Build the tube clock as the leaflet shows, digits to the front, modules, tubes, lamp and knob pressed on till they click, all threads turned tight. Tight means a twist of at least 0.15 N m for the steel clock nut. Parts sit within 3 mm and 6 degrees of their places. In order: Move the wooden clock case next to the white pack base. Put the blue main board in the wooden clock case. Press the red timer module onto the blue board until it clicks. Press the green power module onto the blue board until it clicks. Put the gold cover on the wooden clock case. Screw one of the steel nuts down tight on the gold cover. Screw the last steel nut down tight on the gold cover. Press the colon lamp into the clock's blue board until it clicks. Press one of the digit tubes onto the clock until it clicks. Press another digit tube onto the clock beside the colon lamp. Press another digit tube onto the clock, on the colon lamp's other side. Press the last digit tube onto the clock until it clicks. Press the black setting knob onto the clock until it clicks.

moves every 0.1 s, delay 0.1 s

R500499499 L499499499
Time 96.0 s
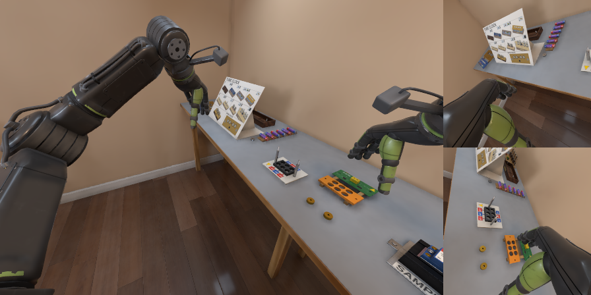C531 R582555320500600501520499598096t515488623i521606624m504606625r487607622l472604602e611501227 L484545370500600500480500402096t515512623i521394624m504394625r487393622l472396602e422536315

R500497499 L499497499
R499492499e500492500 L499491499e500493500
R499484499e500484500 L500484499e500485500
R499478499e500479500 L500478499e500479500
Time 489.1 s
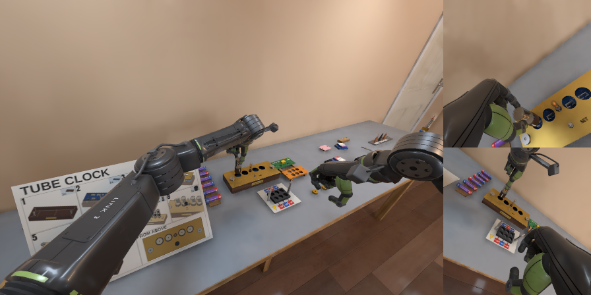C531 R574586330501600500468501595017t517524606i517570608m506544574r490541566l478539560e629557251 L519600392500600501537501407013t515472624i515433625m507455563r490457556l478458551e466559321

hold
hold
L500502498
L501505497500501500500
L500506497
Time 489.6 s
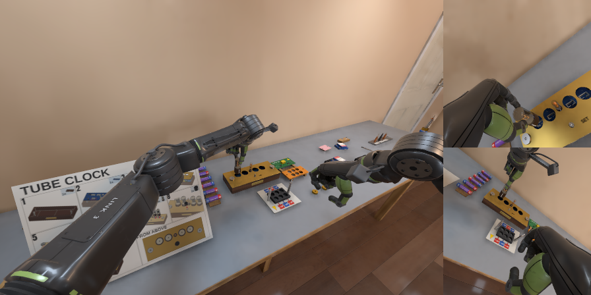C531 R574586330501600500468501595017t517524606i517570608m506544574r490541566l478539560e629557251 L518600392500600501537501407013t515472624i515433625m507455563r490457556l478458551e466559321

L498505498
hold
L499500499
hold
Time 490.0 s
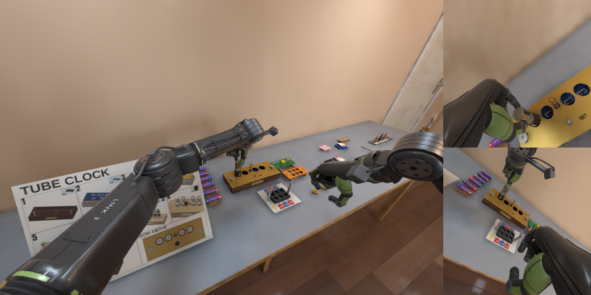C531 R574586330501600500468501595017t517524606i517570608m506544574r490541566l478539560e629557251 L519603391500600501536501407013t515472624i515433625m507455563r490457556l478458551e465560321

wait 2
L498500499501501500500
L498501499501501499500
L498502499
L499503499
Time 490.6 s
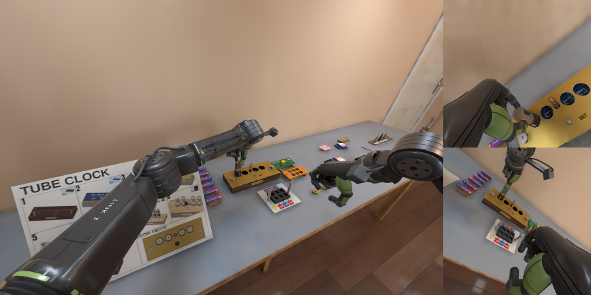C531 R574586330501600500468501595017t517524606i517570608m506544574r490541566l478539560e629557251 L519603391501600502536502407013t515472624i515433625m507455563r490457556l478458551e464561321

L499503499
L499503499e502499500
L499503499e502499500
L498502500e502501500
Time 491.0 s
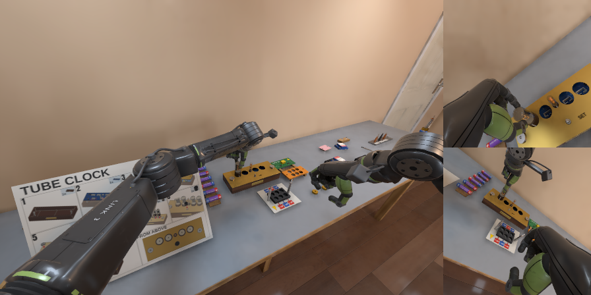C531 R574586330501600500468501595017t517524606i517570608m506544574r490541566l478539560e629557251 L519605391501600502536502407013t515472624i515433625m507455563r490457556l478458551e464562321

L498503499e502503500
L499503499e503502500
L499503499
L499502499
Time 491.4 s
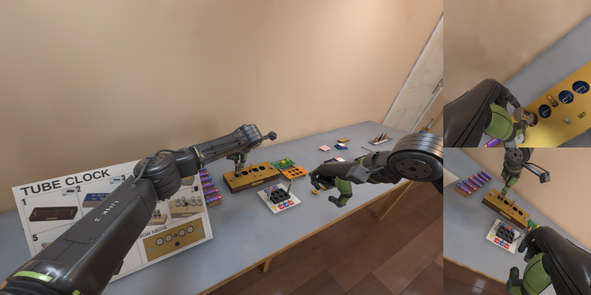C531 R574587330501600500468500595017t517524606i517570608m506544574r490541566l478539560e629557251 L519607391501600502536502407013t515472624i515433625m507455563r490457556l478458551e464562321

hold
L498500499
hold
L499499499
hold
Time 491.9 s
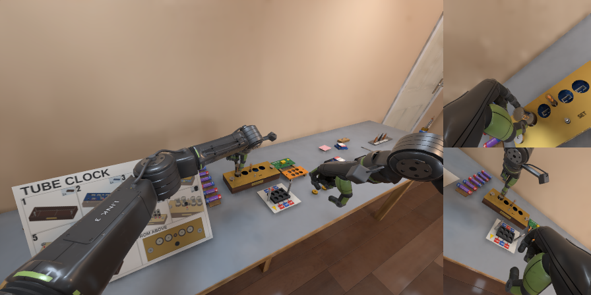C531 R574586330501600500468501595017t517524606i517570608m506544574r490541566l478539560e629557251 L519608391501600502536502407013t515472624i515433625m507455563r490457556l478458551e464563321

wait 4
Lt500489497i502512496
L498501499t502478493i504523492m500500501r500500501l501501501
L498504499t503467486i506533485
L498506499t503466485
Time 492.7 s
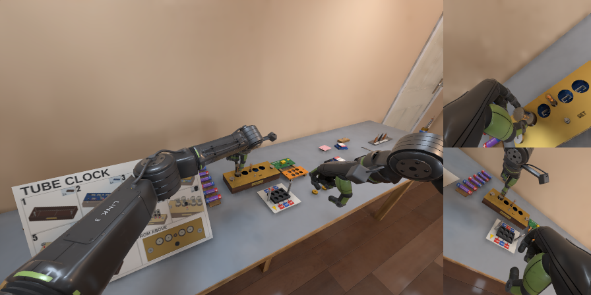C531 R574586330501600500468501595017t517524606i517570608m506544574r490541566l478539560e629557251 L519608391501600502536502407012t515472624i516434625m507455563r490457556l478458551e464563321

L499509499t503466485i505533484r500499499
L498511500t504467486m500500499l500499499
L498513499
L498514499t505466485i505533485
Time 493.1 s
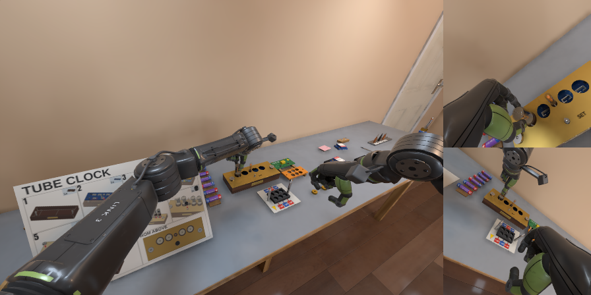C531 R574586330501600500468500595017t517524606i517570608m506544574r490541566l478539560e629557252 L519609392501600503536502407011t514471624i516435625m507455563r490457556l478458551e464563322

L498515499
L498516499
hold
L498517499
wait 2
L498510500t504471489i504529489
L498504500t501487497i501513497
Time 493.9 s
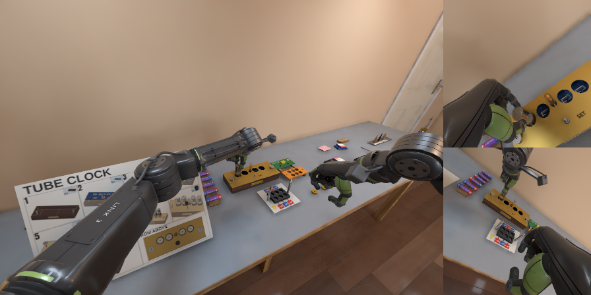C531 R574586331501600500468500595017t517524606i517570608m506544574r490541566l478539560e629557253 L519609392502600504536503407011t514470623i516434625m507455563r490457556l478458551e464564323

L498503500t500501500i500499500
L499501499t499502500i498497500
L499496499t500504499i500495500
L499488499t500509500i499490500m500501504r500502504l500502503
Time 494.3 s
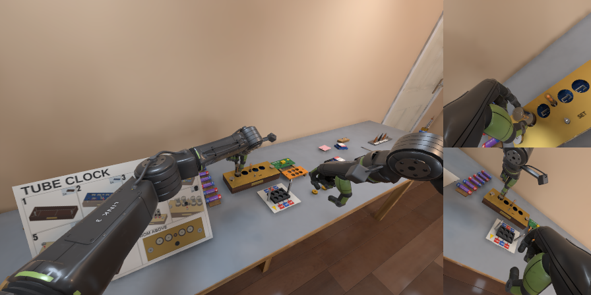C531 R574587330501600500468501595017t517524606i517570608m506544574r490541566l478539560e629557252 L519609392501600502536502407014t514473624i516433625m507455563r490457556l478458551e464564321

L499477498t501510500i500492500m500502507r500501503l500501503
L498468497t501506500i500497500m500502507r500502507l501502506
L498459498t501501500i500501500m500500506r500500504l500501503
L497454499m500499505r500500504
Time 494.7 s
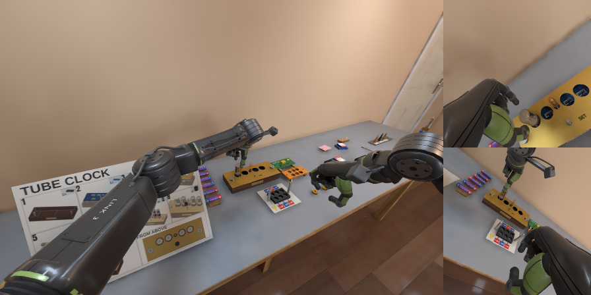C531 R574586330501600500468501595017t517524606i517570608m506544574r490541566l478539560e629557251 L519601391501600502536502407027t515482624i516424625m507457569r490458560l478459554e464560321

L486455497r500500502l500500502e493475501
L473461495t500499501r500500502
L459472493499499500500r500500502
L450483490r500500502l501500502
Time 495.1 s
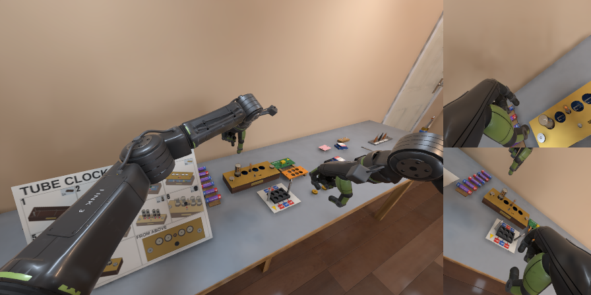C531 R574586330501600500468501595017t517524606i517570608m506544574r490541566l478539560e629557251 L513582390501600502536502407025t515481624i515426625m507456574r490459564l478460557e459550322

L447488489r500501501
L448489489r500501501e452498497
L449488489499499501500l500501501
L449488489
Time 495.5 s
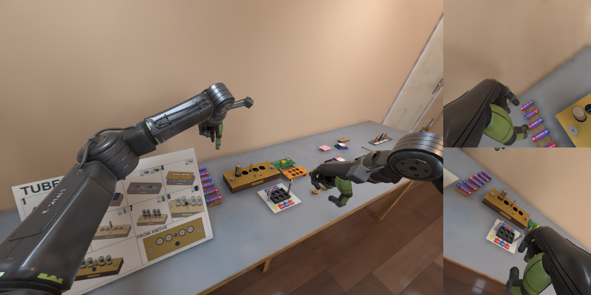C531 R574586330501600500468501595017t517524606i517570608m506544574r490541566l478539560e630557251 L491576386501600502537501407025t515481625i515426625m507456574r490459566l479460559e438549322

L448489489
L449489490
L448489489
L448489489500499500500e462498481
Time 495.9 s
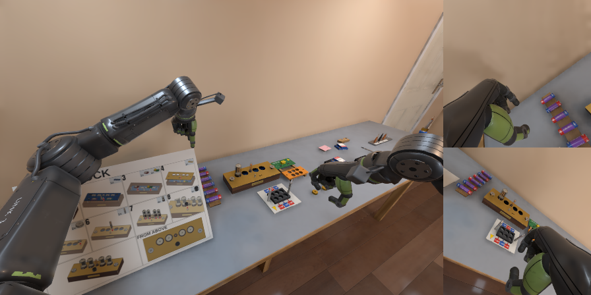C531 R574587330501600500468501595017t517524606i517570608m506544574r490541566l478539560e630557251 L469571381500600501537501407025t515481625i515426625m507456574r490460566l478461560e419550316

L449492489e465498480
L449493489499499501500e467500478
L448496489
L448498489
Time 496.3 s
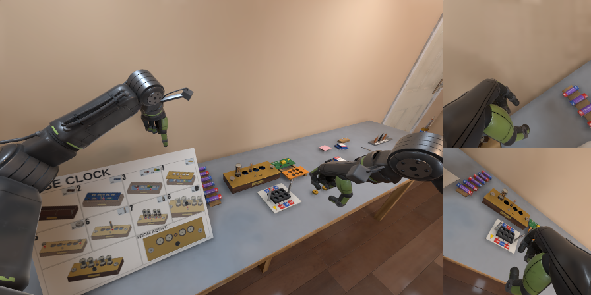C531 R574586330501600500468501595017t517524606i517570608m506544574r490541566l478539560e630557251 L446567377500600501539501408025t515481625i515426625m507456574r490460566l478461560e402549307

L448501489
L448503489500499500500
L449505489
L450507488
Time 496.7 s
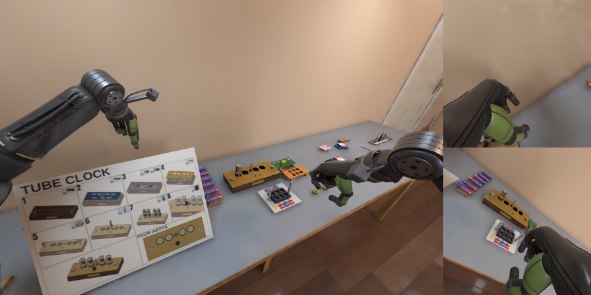C531 R574586330501600500468501595017t517524606i517570608m506544574r490541566l478539560e630557251 L423568372500600500539500408025t515481625i515426625m507456574r490460566l478461560e389552295

L450510489500499501500
L450512489e481503469
L451513489
L452514489499499500500
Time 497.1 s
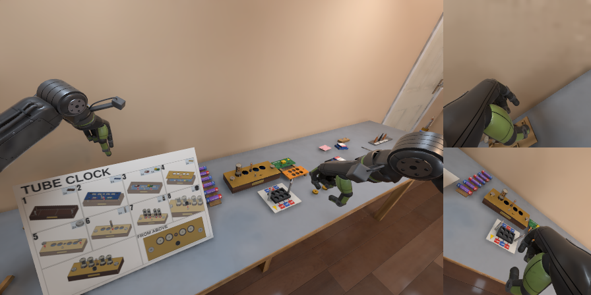C531 R574586330501600500468501595017t517524606i517570608m506544574r490541566l478539560e630557251 L401573367499600500540500408025t515481625i515426625m507456574r490460566l478461560e380555282

L452516489
L452515489
L452515489
L452515488
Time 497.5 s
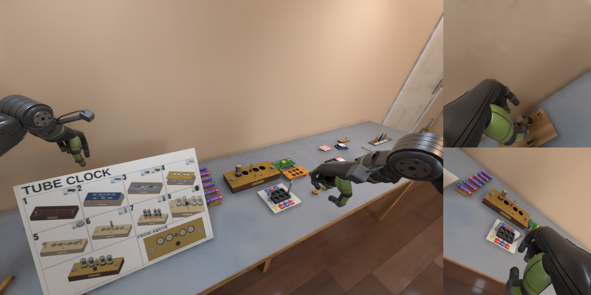C531 R574586330501600500468501595017t517524606i517570608m506544574r490541566l478539560e630557252 L380580363499600498541499409025t515481625i515426625m507456574r490460566l478461560e375557270

L452515488500499501500
L452516489
L453515490
L456514490500499500500
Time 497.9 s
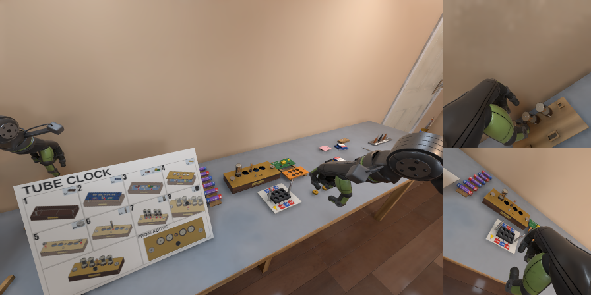C531 R574586330501600500468501595017t517524606i517570608m506544574r490541566l478539560e630557252 L358588358499600498541499409025t515481625i515426625m507456574r490460566l478461560e373557263

L465511491
L475507494
L487503496
L497500498
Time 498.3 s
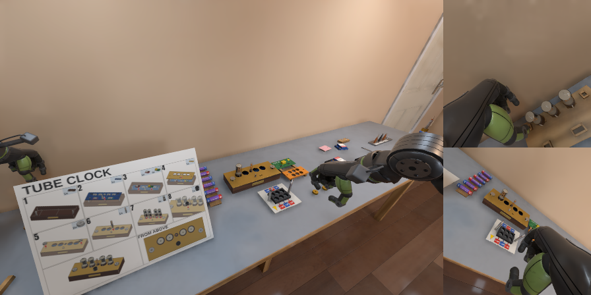C531 R574586330501600500468501595017t517524606i517570608m506544574r490541566l478539560e630557252 L342594354499600498542498409025t515481625i515426625m507456574r490460566l478461560e372557262

hold
hold
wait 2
L503499500
L504499500
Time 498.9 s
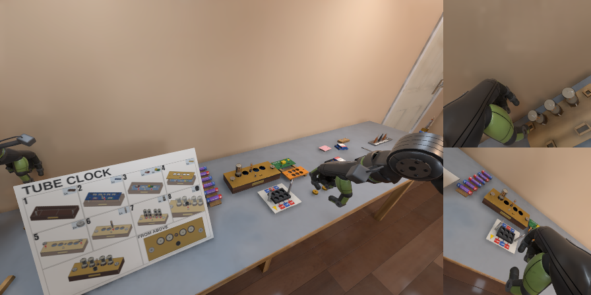C531 R574586330501600500468501595017t517524606i517570608m506544574r490541566l478539560e630557252 L341594354499600498542498409025t515481625i515426625m507456574r490460566l478461560e372557262

L503498499
hold
hold
L500501499
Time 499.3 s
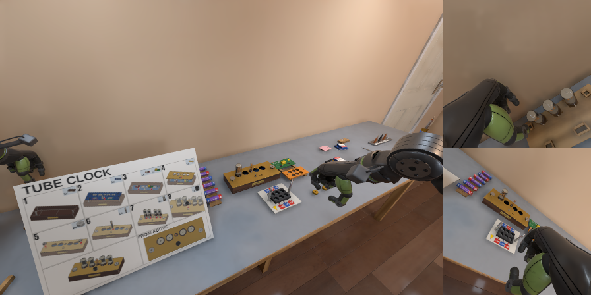C531 R574586330501600500468501595017t517524606i517570608m506544574r490541566l478539560e630557252 L341594354499600498542498409025t515481625i515426625m507456574r490460566l478461560e372557261

L498513502502500500500
L497525503
L498526502
L500521501501500500500
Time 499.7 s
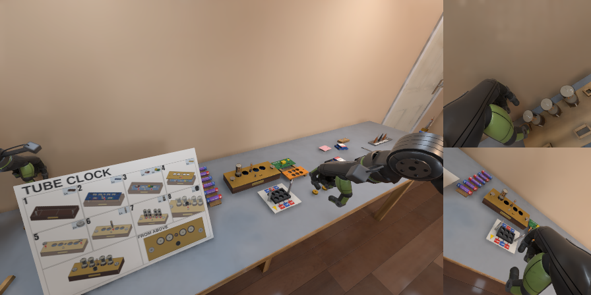C531 R574586330501600500468501595017t517524606i517570608m506544574r490541566l478539560e630557252 L340602355499600499542500409025t515481625i515426625m507456574r490460566l478461560e372557261

L501517500
L501512499
L501506498
L501501499
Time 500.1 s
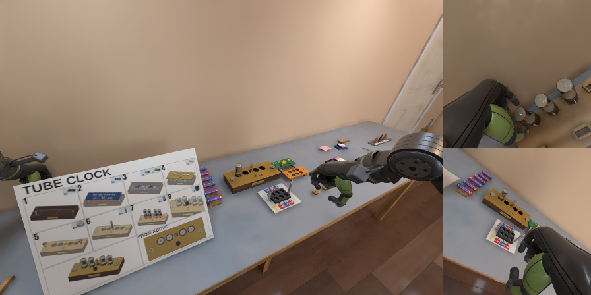C531 R574586330501600500468501595017t517524606i517570608m506544574r490541566l478539560e630557252 L340609356499600500542500409025t515481625i515426625m507456574r490460566l478461560e372557261

hold
Lt500494500i500504501
hold
Li500504500
Lt500495500i500507500
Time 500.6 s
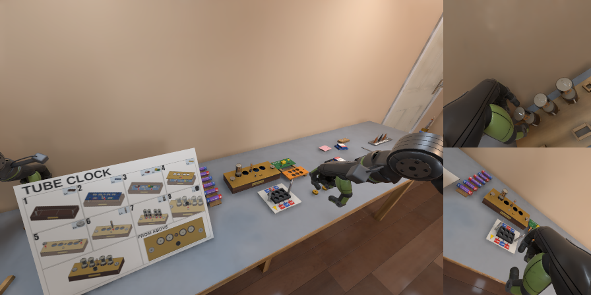C531 R574586330501600500468501595017t517524606i517570608m506544574r490541566l478539560e630557252 L340609356499600500542500409020t515477625i515428626m507456574r490460566l478461560e372557261

Lt500495500i500507500
Lt500495500
Lt500497499i500503499
Lt500493498i500507498m500500499r500500499l500500498
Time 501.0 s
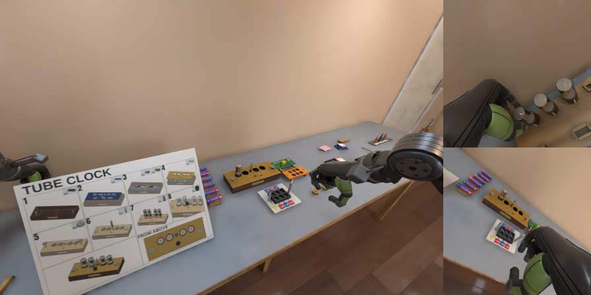C531 R574586330501600500468501595017t517524606i517570608m506544574r490541566l478539560e630557252 L340609356499600500542500409014t515473625i515433626m507456574r490460566l478461560e372557261

Lt501489497i502511497m500500497r500500497l501500497
Lt501488497i502512497
Lt501487497i502513497m500500497r500500497l501499497
Li501513496m500500497r500500497
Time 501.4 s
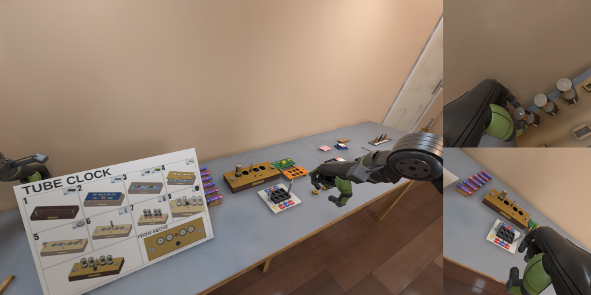C531 R574586330501600500468501595017t517524606i517570608m506544574r490541566l478539560e630557252 L340609356499600500542500409012t515472624i516434626m507456571r490460564l479461557e372557261

Lm500500497l501499498
Lm500500497r500500497l500500498
hold
L501497499m500500497r500500497l500500498
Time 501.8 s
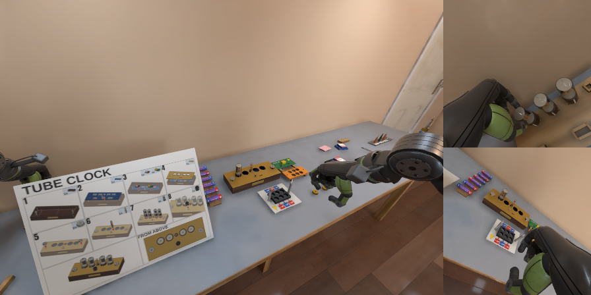C531 R574586330501600500468501595017t517524606i517570608m506544574r490541566l478539560e630557252 L340609356499600500542500409012t515472625i515435625m507456568r490460561l479460555e372557261

L501493499
L501489499i502512497m500500497r500499498l500499498
L501487499
L501487499
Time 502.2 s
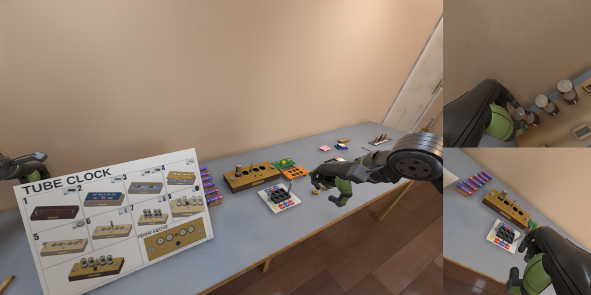C531 R574586330501600500468501595017t517524606i517570608m506544574r490541566l478539560e630557252 L340607356499600500542500409012t515472625i515435625m507456565r490460558l479460553e372557261

Lm500499498r499499499l500499499
L500496499
hold
Lr500499499
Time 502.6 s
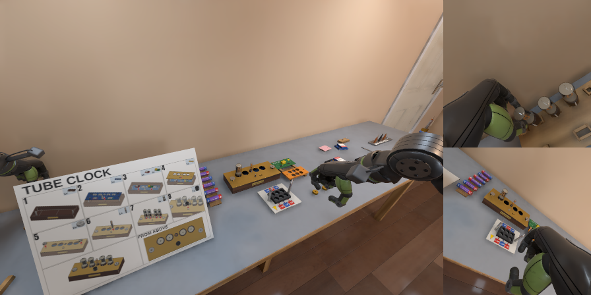C531 R574586330501600500468501595017t517524606i517570608m506544574r490541566l478539560e630557252 L340604356499600500542500409013t515472625i515434626m507455563r490458557l478459551e372557261

L501496499
L502481499
L503465500
L508454502
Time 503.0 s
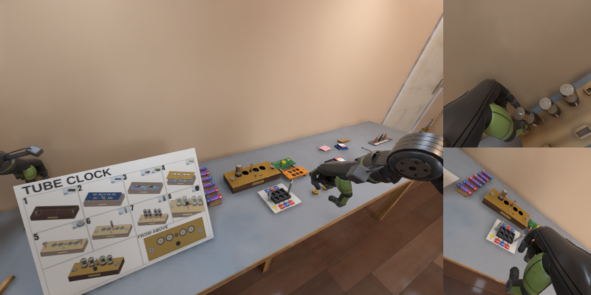C531 R574586330501600500468501595017t517524606i517570608m506544574r490541566l478539560e630557251 L340601356499600500542500409013t515472625i515434626m507455562r490458556l478459551e372557261

L514452504
L528461510
L540473515500501500500
L546479517
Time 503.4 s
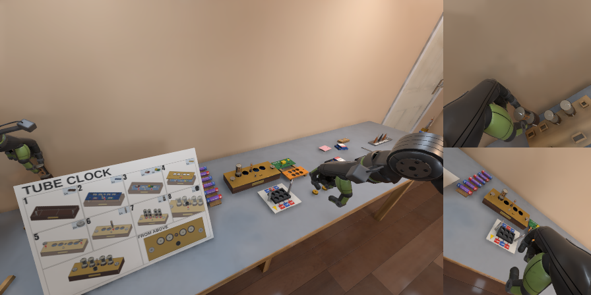C531 R574586330501600500468501595017t517524606i517570608m506544574r490541566l478539560e630557252 L347583358499600500542501409013t515472625i515434626m507455562r490458556l478459551e373557266

L548482517e508497519
L548482517500500499500e509496521
L548482517500501499500e511495522
L548483517
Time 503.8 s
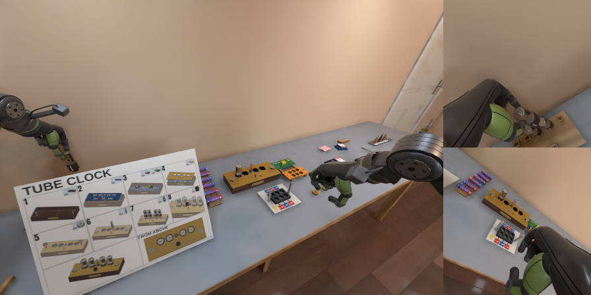C531 R574587330501600500468501595017t517524606i517570608m506544574r490541566l478539560e630557251 L367575366499600500542501409013t515472625i515434626m507455562r490458556l478459551e376556274

L548483518
L549485518
L549487518500501500500
L550489517
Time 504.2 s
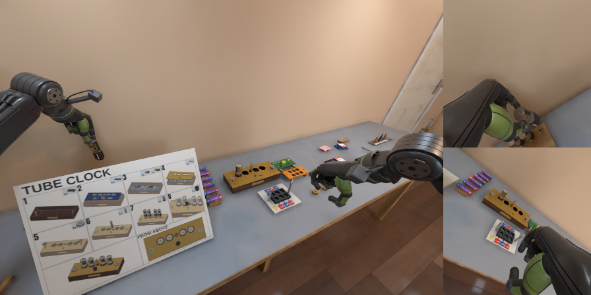C531 R574586330501600500468501595017t517524606i517570608m506544574r490541566l478539560e630557251 L388568375500600500541500409013t515472625i515434626m507455562r490458556l478459551e382553286

L550490517500501499500
L550492518e524490526
L550494518
L550495518501501500500
